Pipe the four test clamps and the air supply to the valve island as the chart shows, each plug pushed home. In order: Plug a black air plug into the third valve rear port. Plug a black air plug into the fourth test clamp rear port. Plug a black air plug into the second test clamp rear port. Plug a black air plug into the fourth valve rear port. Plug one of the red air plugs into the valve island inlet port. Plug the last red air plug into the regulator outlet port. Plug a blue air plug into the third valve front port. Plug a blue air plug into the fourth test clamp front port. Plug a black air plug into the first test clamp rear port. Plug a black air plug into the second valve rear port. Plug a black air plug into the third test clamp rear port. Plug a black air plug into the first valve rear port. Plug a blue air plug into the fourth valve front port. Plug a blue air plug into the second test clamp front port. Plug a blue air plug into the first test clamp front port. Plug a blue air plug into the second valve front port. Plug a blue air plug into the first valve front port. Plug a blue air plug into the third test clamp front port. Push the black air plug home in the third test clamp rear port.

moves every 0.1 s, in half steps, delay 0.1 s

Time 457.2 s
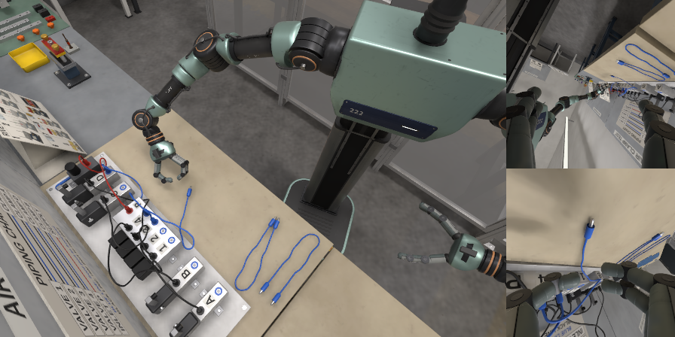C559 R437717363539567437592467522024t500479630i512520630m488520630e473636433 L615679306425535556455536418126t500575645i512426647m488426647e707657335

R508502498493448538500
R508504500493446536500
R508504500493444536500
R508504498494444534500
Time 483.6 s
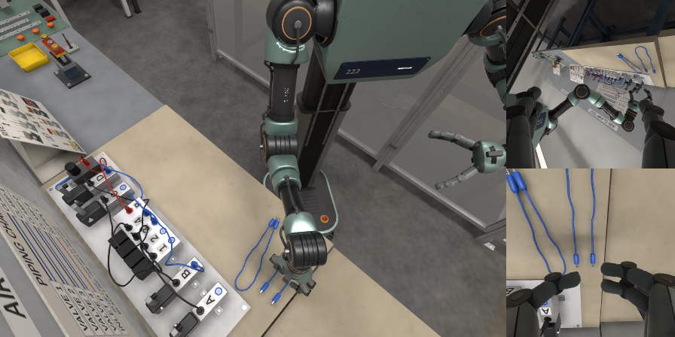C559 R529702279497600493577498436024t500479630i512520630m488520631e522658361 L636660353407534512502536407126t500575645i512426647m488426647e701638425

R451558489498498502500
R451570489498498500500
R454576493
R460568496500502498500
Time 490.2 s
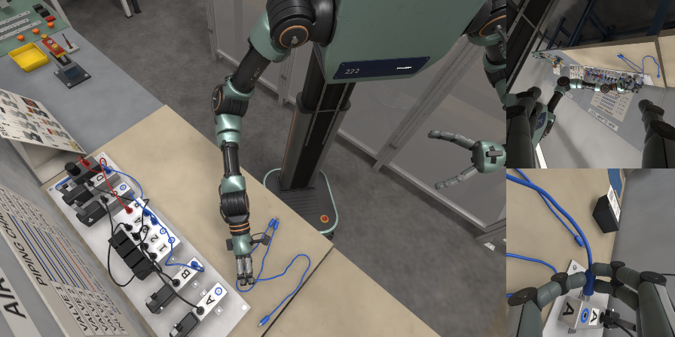C559 R502712278518551416484417447005t500486629i512509631m488509631e485657403 L635660353407534512502536407126t500575645i512426647m488426647e701638425

R476468503478532451500
R476472501478534451500
R478476500478532451500
R476480501478532451500
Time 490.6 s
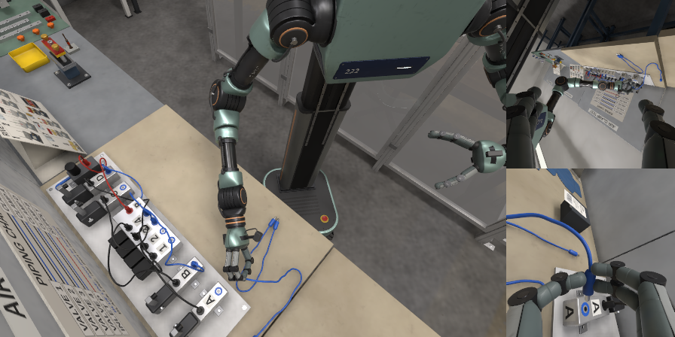C559 R497705278512532406446423467005t500486629i512509631m488509631e484656406 L635660353407535512502536407126t500575645i512426647m488426647e701638425

R475486499478530451500
R475492497478532451500
R475498495481534453500
R472506491481534455500
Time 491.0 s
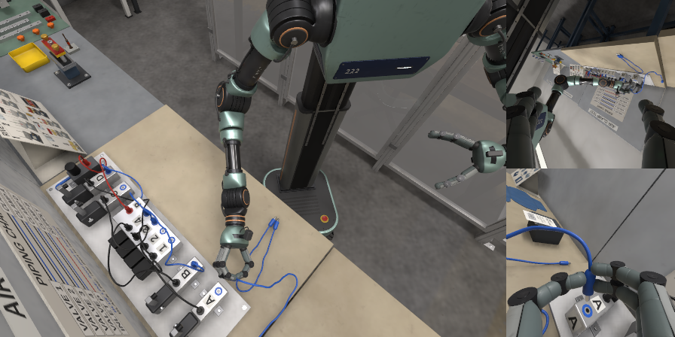C559 R491701277498515401417445493005t500486629i512509631m488509631e489658407 L635660353407535512502536407126t500575645i512426647m488426647e701638425

R469514488481536457500
R469524486484536462500
R468532484489532465500t500515490i500487492m500486492
R468540484492530471500t500515491
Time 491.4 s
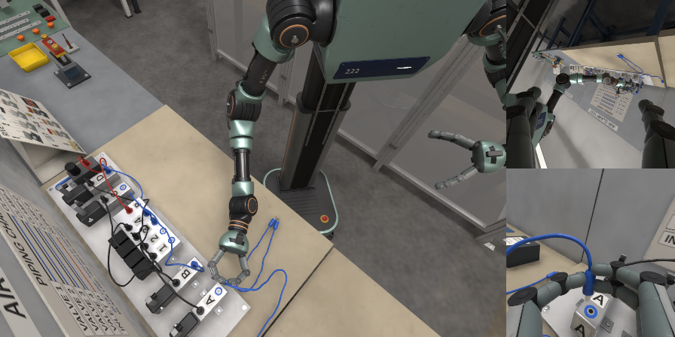C559 R485704275477506403406474521005t500486629i512509631m488509631e497662401 L636660353407535512502536407126t500575645i512426647m488426647e701638425

R472540483496526478500i500488492m500487493
R484526491500516488500t500516489i500486491m500485491
Rt500518488i500485490m500484491
R498500502t500515491i500487492m500486493
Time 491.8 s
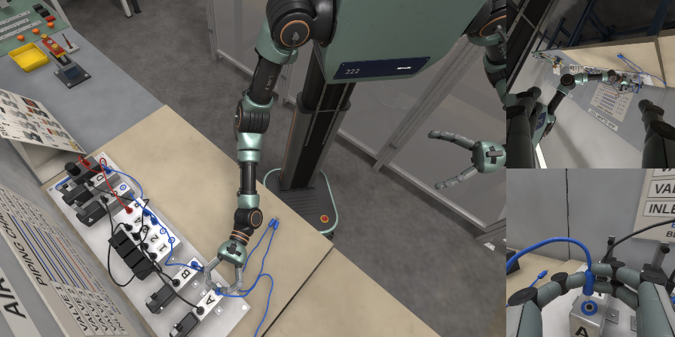C559 R479712271462508408408490538005t500486630i512509631m488509631e503664392 L636660352407535512502536407126t500575645i512426647m488426647e701638425

Ri500488492m500487493
hold
hold
hold
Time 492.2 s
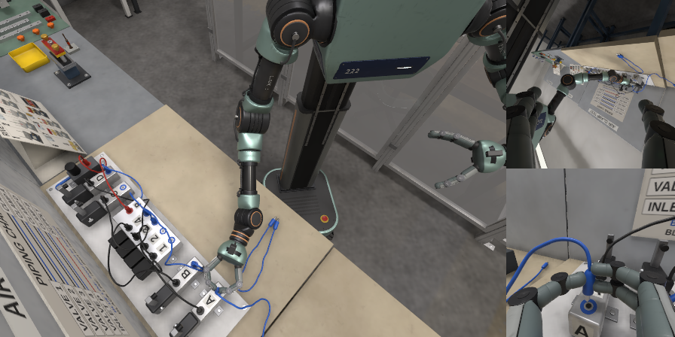C559 R479712271461508408408490538005t500486630i512509632m488509631e503664392 L636660353407535512502536407126t500575645i512426647m488426647e701638425

hold
hold
R498498502498500500500
R497502505494500503500
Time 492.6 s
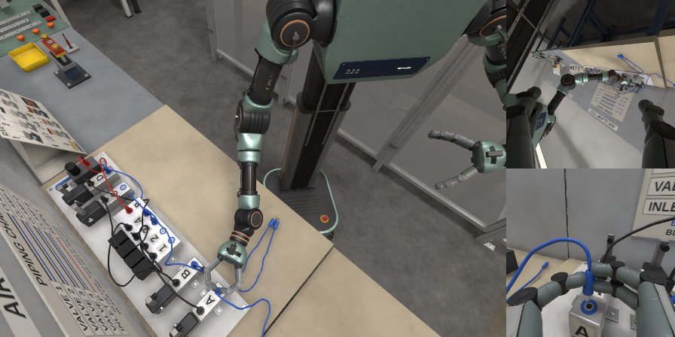C559 R479712271461508408408490538005t500486630i512509632m488509631e503664392 L636660353407534512502536407126t500575645i512426647m488426647e701638425

R496506503493500507500
R498508502492500510500
R500506502493500507500
R500506502496498503500
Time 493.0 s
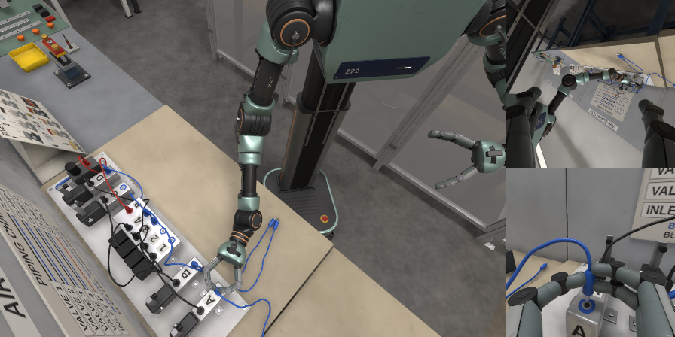C559 R478713271461502408409487538005t500486630i512509632m488509631e505664389 L636660353407535512502536407126t500575645i512426647m488426647e701638425

R498508502
R498508502
R498510502
R498510500
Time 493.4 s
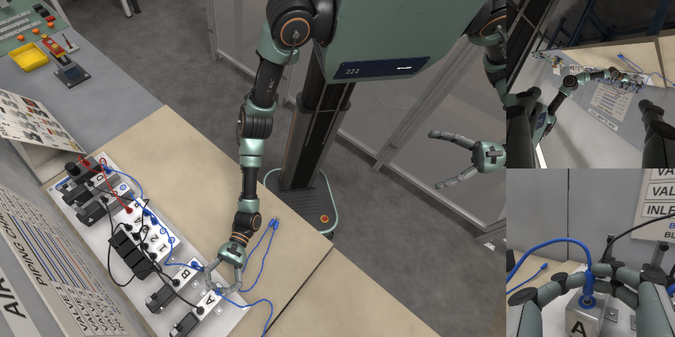C559 R479715272462500408408487538005t500486630i512509632m488509631e505664387 L636660353407534512502536407126t500575645i512426647m488426647e701638425

R498510500
R500510502t500516490i500487491m500486492
R500514502t500517488i500485490m500484491
R498516502t500519487i500484489m500483490
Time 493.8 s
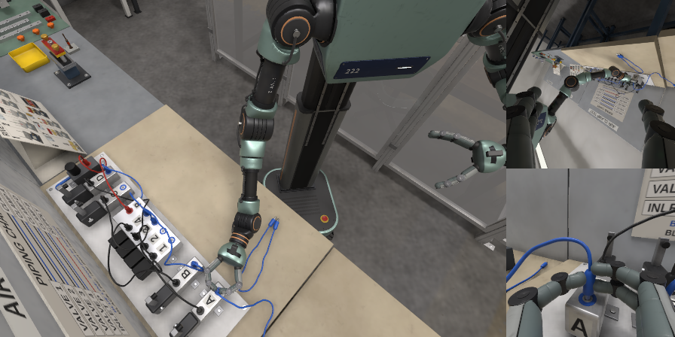C559 R479716271462500408408487538005t500486630i512509632m488509631e506664385 L636660353407534512502536407126t500575645i512426647m488426647e701638425

R498500500500500500500t500520486i500483488m500482489
hold
hold
hold
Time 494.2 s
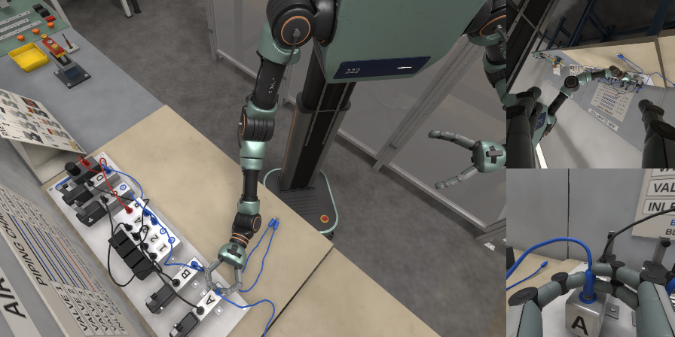C559 R479717271462500408408486538005t500487630i512509632m488509631e506664384 L636660353407534512502536407126t500575645i512426647m488426647e701638425

hold
hold
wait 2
R498498502t500519486
Rt500514491i500490492m500489493
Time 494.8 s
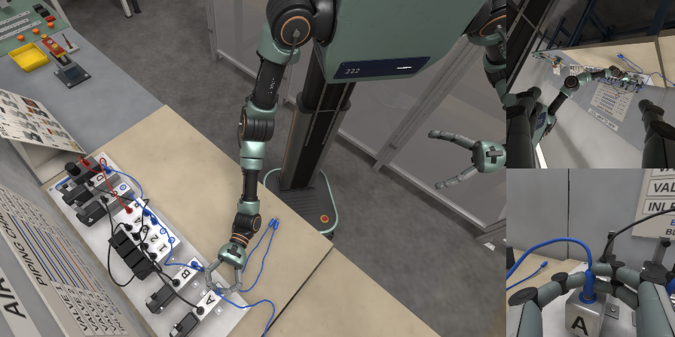C559 R479717271462500408408486538005t500487630i512509632m488509631e506664384 L636660353407534512502536407126t500575645i512426647m488426647e701638425

R498498502t500502497i500502496m500501497
Rt500493501i500510499m500510499
Rt500491502i500511500m500511500
Rt500491502i500510501m500511501
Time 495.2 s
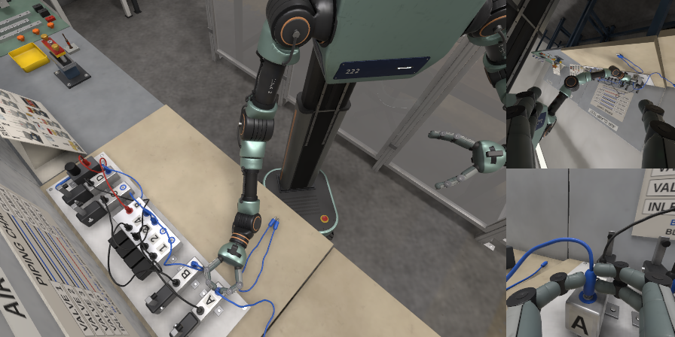C559 R479717271462500408408486538013t500484629i512514630m488514630e506664385 L636660353407534512502536407126t500575645i512426647m488426647e701638425

Rt500496499i500505500m500505500
Rt500500499i500501500m500501500
Rt500501499
Rm500499500
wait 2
R498498500506502489500t500501500i500499500m500499500
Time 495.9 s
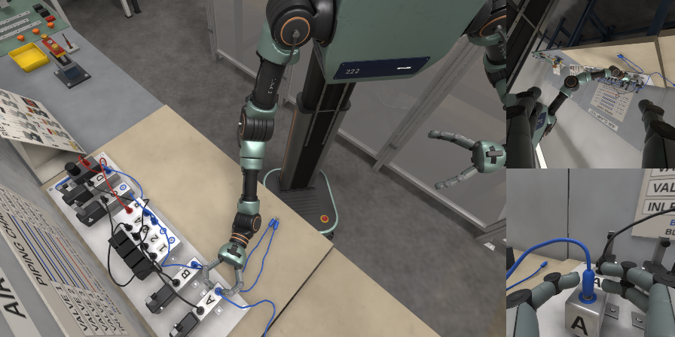C559 R479717271462500408408487538024t500479629i512520631m488520630e506664385 L636660353407534512502536407126t500575645i512426647m488426647e701638425

R498498500512502477500t500505498i500496498m500496499
R500498500509500482500t500502499i500498499m500499499
R500498502503500493500t500505497i500495498m500495498
Rt500500501i500499500m500499500
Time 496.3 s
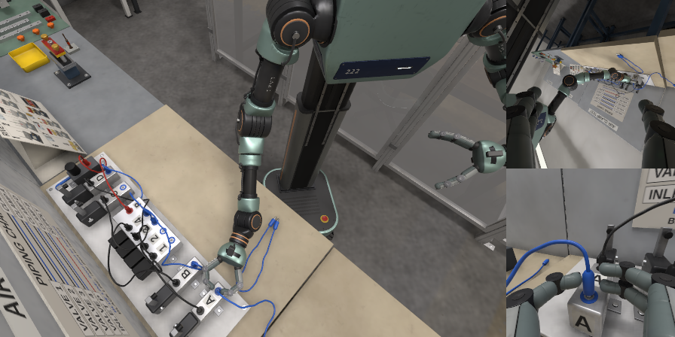C559 R478717271461509408408494538019t500482628i512518630m488518630e504664388 L636660353407534512502536407126t500575645i512426647m488426647e701638425

Rt500503499i500497499m500497499
Rt500498502i500502501m500502501
Rt500502501i500498501m500498501
Rt500498502i500497502m500497502
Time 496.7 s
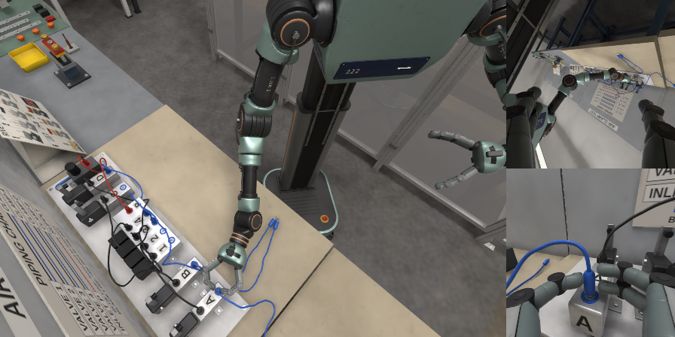C559 R479717271461509408408494538016t500483628i512516629m488516629e505664389 L636660353407534512502536407126t500575645i512426647m488426647e701638425

Rt500499501i500496501m500496501
Ri500495500m500495500
Ri500495500m500495500
Ri500495500m500495500
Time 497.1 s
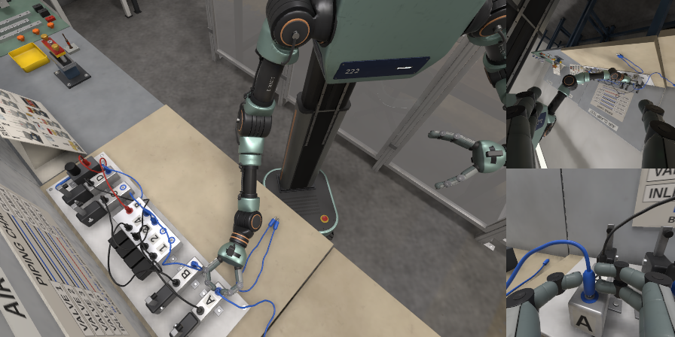C559 R479717271461509408408494538013t500482630i512511631m488512631e505664389 L636660353407534512502536407126t500575645i512426647m488426647e701638425

Ri500495500m500499500
Ri500495500m500501500
Rt500508496i500496497m500494497
Rt500515491i500492493m500488493
Rt500516491i500490493m500487493
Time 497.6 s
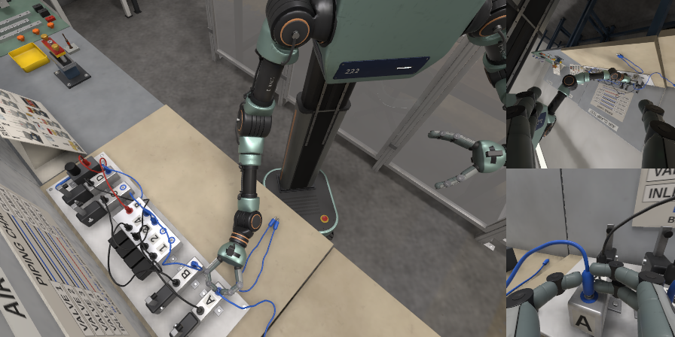C559 R478717271461509408408494538009t500482630i512507631m488510631e505664389 L635660353407535512502536407126t500575645i512426647m488426647e701638425

hold
Rt500513493
Rt500515491i500488492m500486492
Rt500513492i500489493m500488493
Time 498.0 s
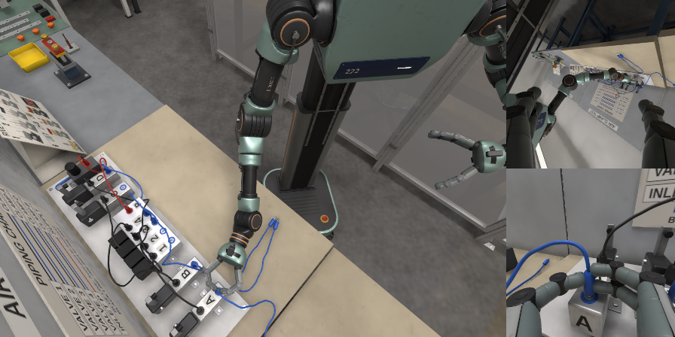C559 R479717271461509408408494538006t500485629i512507630m488509630e505664389 L636660353407534512502536407126t500575645i512426647m488426647e701638425

R500500502
R500504502
R498508502
R498512502t500515491i500487492m500486492
R498514502t500517490i500486491m500485492
R499518504t500518488i500484490m500483490
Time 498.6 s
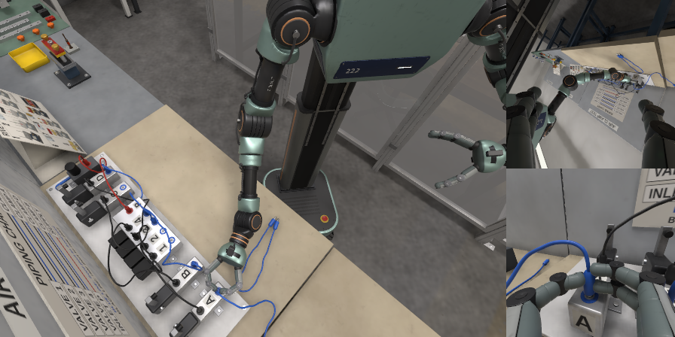C559 R479717271461508408408494538006t500485629i512507631m488509630e505664387 L636660353407534512502536407126t500575645i512426647m488426647e701638425

R499522504t500518488
R499526504t500518488
R499530506
R500532508
